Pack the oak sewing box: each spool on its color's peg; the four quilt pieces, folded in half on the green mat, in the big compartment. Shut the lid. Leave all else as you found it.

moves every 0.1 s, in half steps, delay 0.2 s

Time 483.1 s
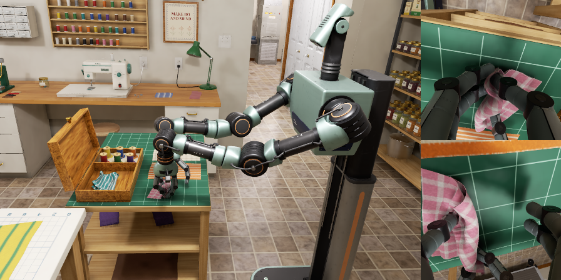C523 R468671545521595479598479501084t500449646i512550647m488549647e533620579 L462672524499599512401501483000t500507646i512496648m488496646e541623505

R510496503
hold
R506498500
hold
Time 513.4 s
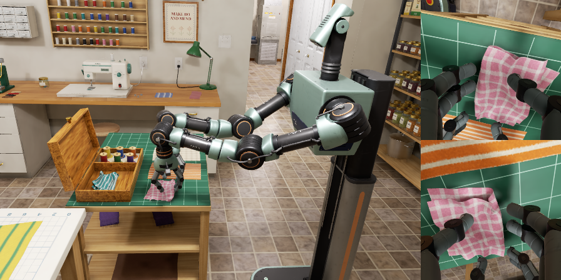C523 R464667549510598484599488491040t500470645i512527647m488527647e535622578 L464667526508599509402510484038t500529645i512474646m488474646e538617506

R506496498502500500500
hold
hold
hold
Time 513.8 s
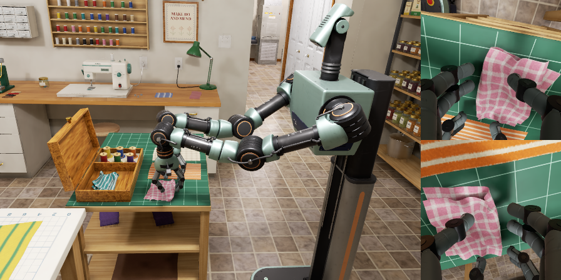C523 R465666548511598485599487491039t500471646i512528647m488528647e535622577 L465667525509599509402510484040t500529646i512472647m488472646e538618506

R502498500
R498498500 L498496500 B498500500
R492498499 L492496499 B495500500
R488496499 L490498497 B492500500
R488496499 L490498497 B491500500
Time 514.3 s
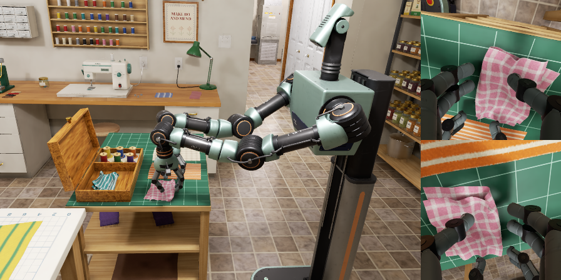C523 R465666548512598485599487491039t500471646i512528646m488528647e535621577 L464667526508599509402510484040t500529646i512472647m488472646e538618506

R486496499 L488496499500500500500 B491500500
R486498499 L486496499 B491500500
R486498501 L486498497 B492500500
R490498501 L490498497 B493500500
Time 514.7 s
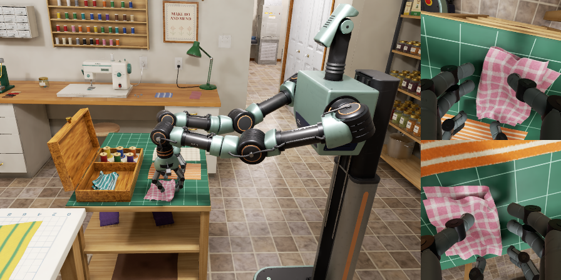C523 R465666548512598485599487491039t500471646i512528646m488528647e535616578 L465667526509599509402510484040t500529646i512472647m488472646e538611505

hold
R502498500
L504498500
hold
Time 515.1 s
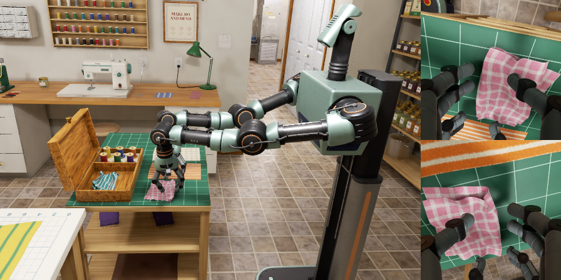C523 R465666548512598485599487491039t500471646i512528646m488528647e535611579 L465667525509599509402510484040t500529646i512472647m488472646e538602504

hold
hold
hold
hold
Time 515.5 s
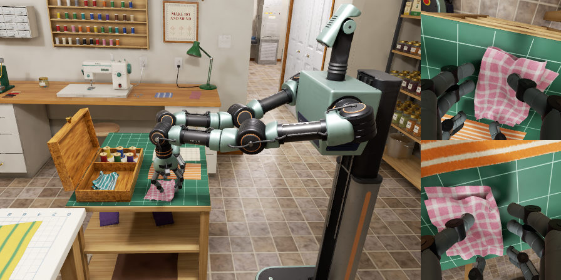C523 R465666548512598485599487491039t500471646i512528646m488528647e535610579 L464667525509599509402510484040t500529646i512472647m488472646e537602504

hold
R504500500
R506500500502498502500 L508500499498500502500
R508504503504496504500 L510504499498502504500
R510508503506496506500 L514508499498502506500
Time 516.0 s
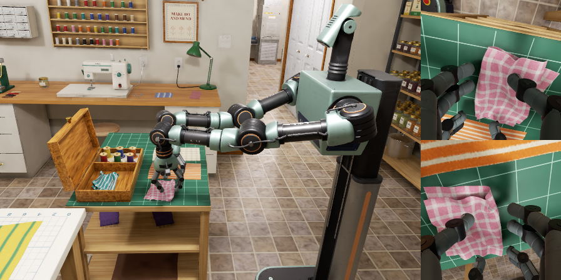C523 R465666548511598485599487491039t500471646i512528646m488528647e535611579 L464667526509599509402510484040t500529646i512472647m488472646e537602504

R512512501507496509500 L514510499496502506500
R512512501507494509500 L514512499496502506500
R510514501507494509500 L512512499495502508500
R510514503507494509500 L512514499495502508500
